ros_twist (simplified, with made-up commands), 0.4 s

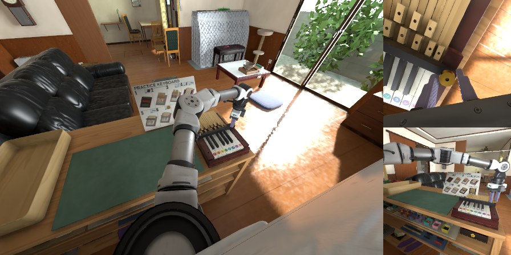R 685 -481 103, 0 1 -100, 63 -77 0, 34. Base. Camera 245 -29 660, 65 -25 -72, -37 -93 0

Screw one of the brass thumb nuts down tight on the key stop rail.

twist: {linear: {x: 0.000, y: 0.000, z: 0.001}, angular: {x: -0.01, y: 0.00, z: 0.63}}
gripper: {position: 0.034}
cmd_vel: {linear: {x: 0.000, y: 0.000}, angular: {z: 0.000}}
